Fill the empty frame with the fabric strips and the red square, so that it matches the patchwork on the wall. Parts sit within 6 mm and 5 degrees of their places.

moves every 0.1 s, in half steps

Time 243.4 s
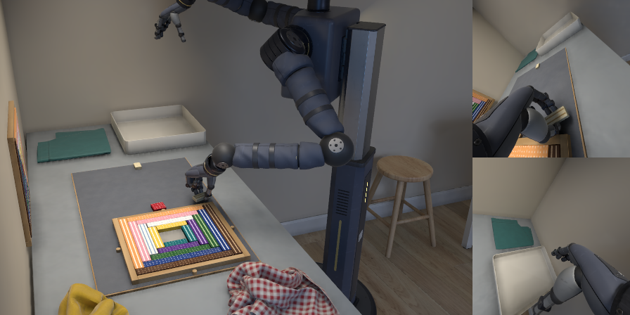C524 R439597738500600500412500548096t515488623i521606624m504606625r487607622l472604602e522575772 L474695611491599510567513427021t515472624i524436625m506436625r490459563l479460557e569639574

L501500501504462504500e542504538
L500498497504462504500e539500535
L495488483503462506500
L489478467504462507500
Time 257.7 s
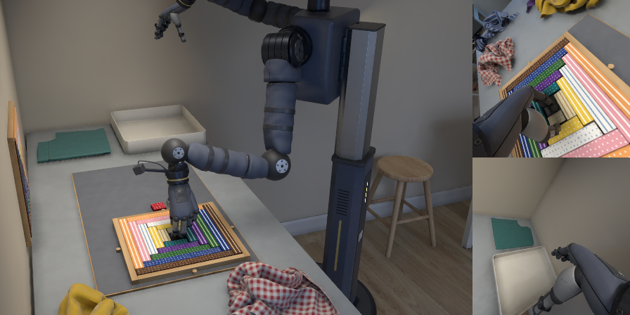C524 R439597738500600500412500548096t515488623i521606624m504606625r487607622l472604602e522575772 L458695562487593535465463586026t515474625i524435626m507433626r490460563l479461557e529661595

Lt500502500i500495500r500500501l500500501
Lm500499500r500500502l500500502
hold
Li500499500
hold
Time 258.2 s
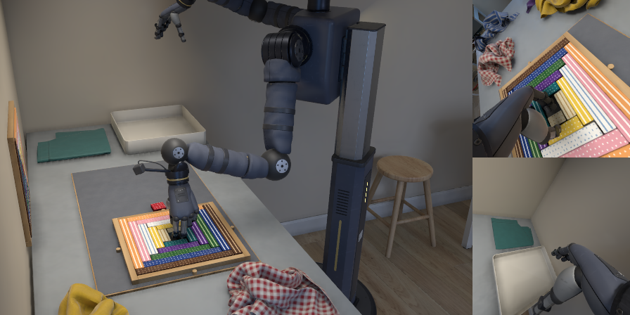C524 R439597738500600500412500548096t515488623i521606624m504606625r487607622l472604602e522575772 L458695562487593535465463586031t514476624i524431626m507430626r490460565l479461559e529661595

L497500508i500499499
L493498517i500498499
L495498515i500499500
L498500507r500500501
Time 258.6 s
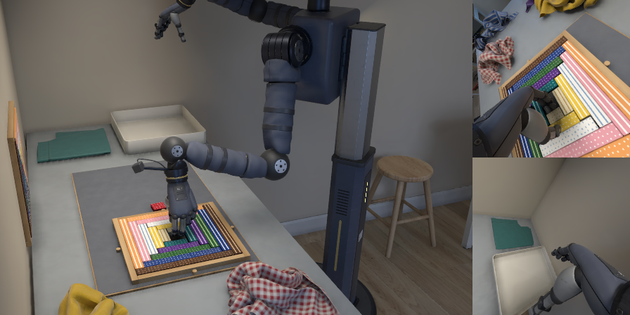C524 R439597738500600500412500548096t515488623i521606624m504606625r487607622l472604602e522575772 L457695564487593535465463586032t514476624i524429625m507430626r490460565l479461559e528661596

L500500500i500501500m500500499
L502496496i500501500
L503480494
L503466494t501504500i500496500m500496500
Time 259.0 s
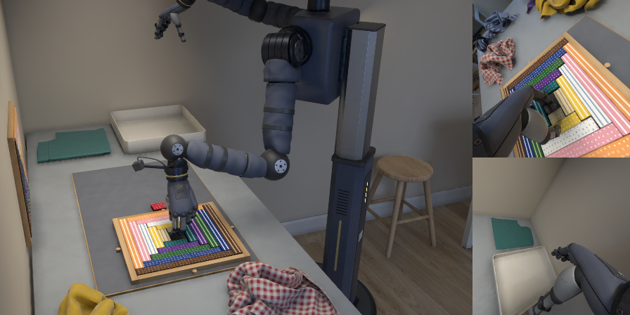C524 R439597738500600500412500548096t515488623i521606624m504606625r487607622l472604602e522575772 L457692564487593535465463586032t514477624i524430625m507430625r490460566l479461559e528661596

L500474497499510499500t501506500i500494500m500494500
L499490501496520498500
L499498501493528498500i500498500
L499498501493534498500t500501500e523490474
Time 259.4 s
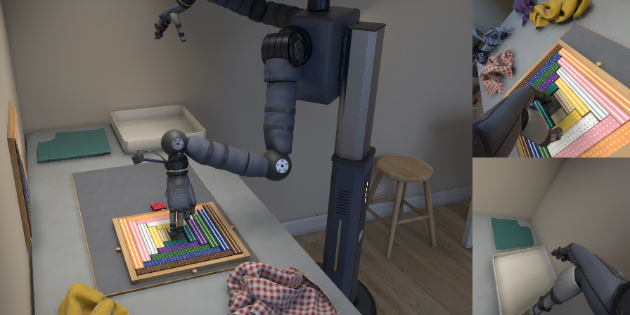C524 R439597738500600500412500548096t515488623i521606624m504606625r487607622l472604602e522575772 L457690564493594533479467592043t515482624i524424625m507424625r490460566l479461559e529660593

L499500501490536498500
L499500501492536500500
L499500501492536500500
L499498501490536501500
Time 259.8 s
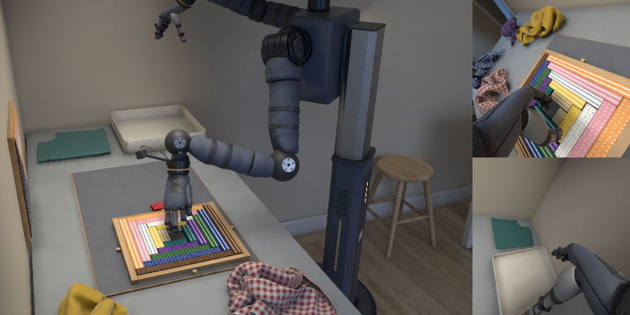C524 R439597738500600500412500548096t515488623i521606624m504606625r487607622l472604602e522575772 L457690564503596527504473596043t515482625i524424625m507424625r490460566l479461559e534658587

L499498501491536502500
L500500503491536502500
L500500503491536502500
L498498504490536504500
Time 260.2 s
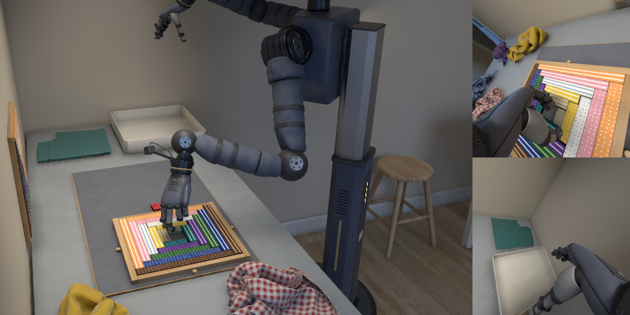C524 R439597738500600500412500548096t515488623i521606624m504606625r487607622l472604602e522575772 L457690564507598519530480593043t515482625i524424625m507424625r490460566l479461559e540656583

L494496514491536505500e527486479
L489496529493536504500
L481494547493536504500
L473492562493536507500
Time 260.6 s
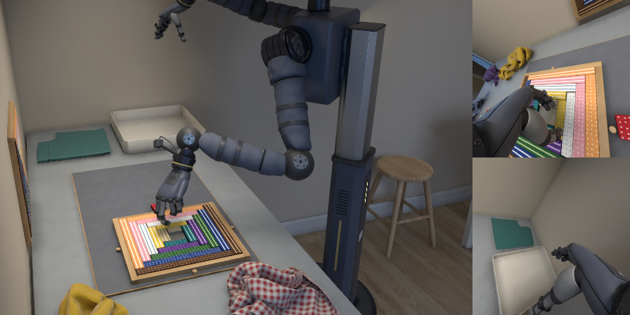C524 R439596738500600500412500548096t515488623i521606624m504606625r487607622l472604602e522575772 L454689571508599511555487583043t515482625i524424625m507424625r490460566l479461559e543653580

L470494571493536507500
L471496572494536505500
L471498572495536507500
L470502571495536507500e486498494
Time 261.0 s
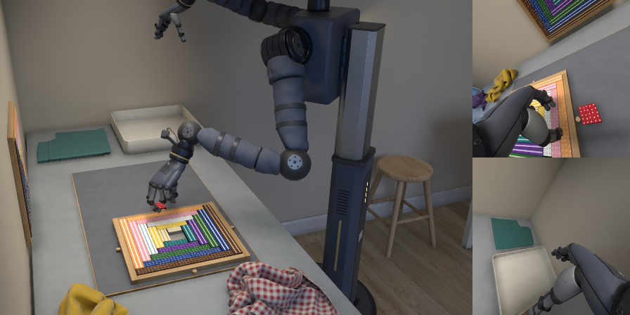C524 R439597738500600500412500548096t515488623i521606624m504606625r487607622l472604602e522575772 L447689586506600504575493565043t515482625i524424625m507424625r490460566l479461559e541654580

L471504569495536507500
L473508565497536508500
L479508554497532508500
L485506537498524507500
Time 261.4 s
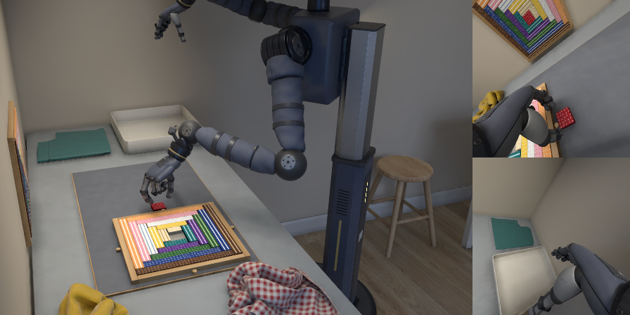C524 R439597738500600500412500548096t515488623i521606624m504606625r487607622l472604602e522575772 L442690599501600500589499545043t515482625i524424625m507424625r490460566l479461559e538653579

L492504521500514503500
hold
L500500500
hold
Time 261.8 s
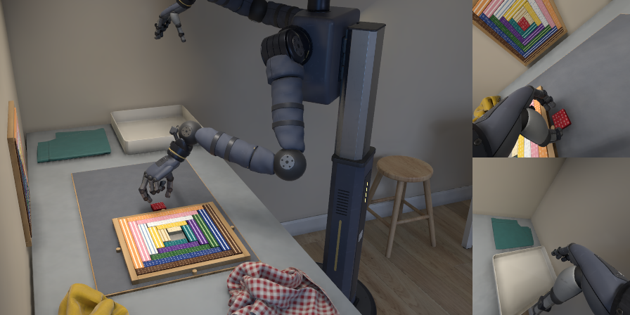C524 R439597738500600500412500548096t515488623i521606624m504606625r487607622l472604602e522575772 L441690600500600500591500542043t515482625i524424625m507424625r490460566l479461559e538653579

L500502500
L500514500501500501500
L500526497501498501500
L500530497
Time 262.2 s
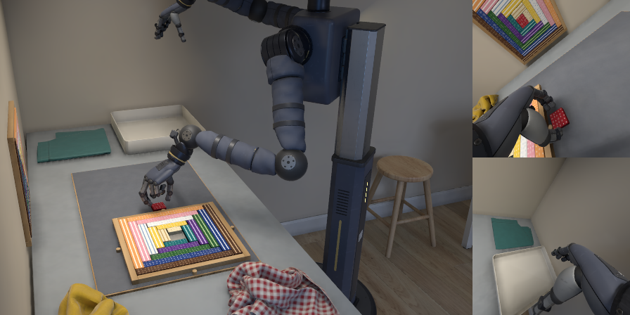C524 R439597738500600500412500548096t515488623i521606624m504606625r487607622l472604602e522575772 L441694600500600500591500542043t515482625i524424625m507424625r490460566l479461559e539653579

L499528499
L500520500
L500510500
hold
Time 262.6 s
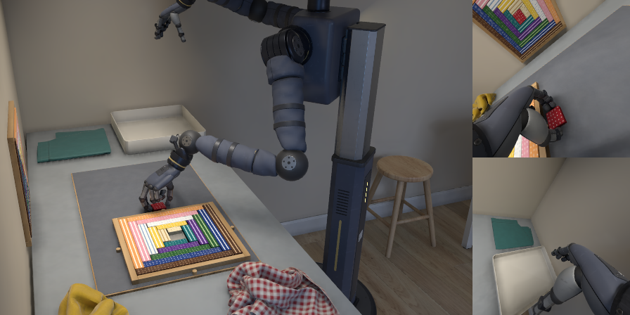C524 R439597738500600500412500548096t515488623i521606624m504606625r487607622l472604602e522575772 L441698600500600500591500542043t515482625i524424625m507424625r490460566l479461559e539654581

hold
Lt500495500i500504500m500504500
Lt500494500i500505500
Li500505500m500505500
Lt500499500i500501500m499500500
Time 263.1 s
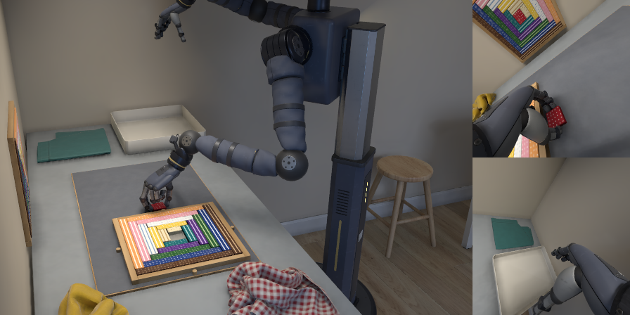C524 R439597738500600500412500548096t515488623i521606624m504606625r487607622l472604602e522575772 L441698600500600500591500542037t515479625i524428626m507427625r490460566l479461559e539654581

L500498500t500497499m500501499r500500499l500500499
L500486500r500500498
L503472497t500496499i500502499m500502500r500500497l501500498
L508468485i500503499
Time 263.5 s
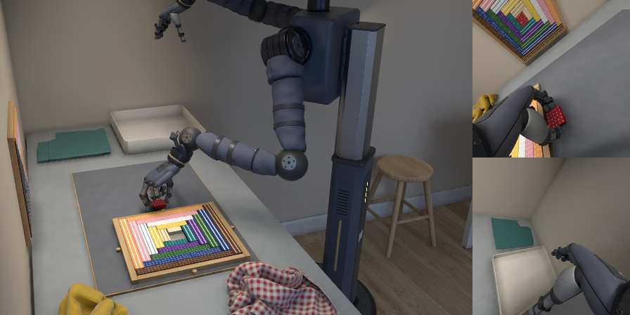C524 R439597738500600500412500548096t515488623i521606624m504606625r487607622l472604602e522575772 L441694599499600500591500542037t515479624i524427625m507427625r490460563l479461558e539654580

L516472467500502500500e514478468
L525474445500504500500
L531476427
L535484417500502500500
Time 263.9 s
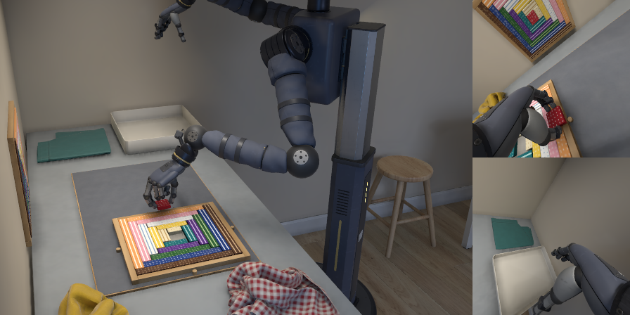C524 R439597738500600500412500548096t515488623i521606624m504606625r487607622l472604602e522575772 L447689586499600500591500541037t515479624i524428625m506427625r490460563l479461557e545648572

L537494415500504500500
L538498417
L537500415500502500500
L537506415500502500500e544452474
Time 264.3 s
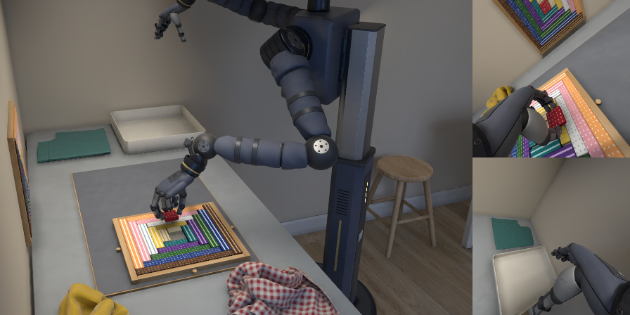C524 R439597738500600500412500548096t515488623i521606624m504606625r487607622l472604602e522575772 L455688568500600501592500539037t515479624i524428625m506427625r490460563l479461557e556639566

L535508420499504501500
L529508436
L519506456e518488500
L510502478e510502505
